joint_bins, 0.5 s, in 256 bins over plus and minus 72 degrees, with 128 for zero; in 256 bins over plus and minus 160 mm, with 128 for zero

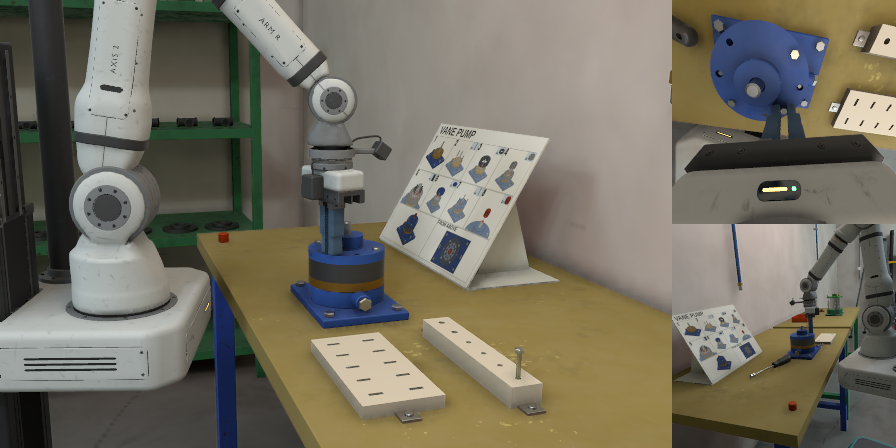R joints -2 1 137 0 42 152, 384 13 112, 0 0 -100, 51 -86 0, 9. Torso joints 435. Base. Camera 352 -1056 368, 3 98 -20, 100 -3 0

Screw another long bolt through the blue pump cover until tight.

128 128 128 128 128 127 49 128 128 128 128
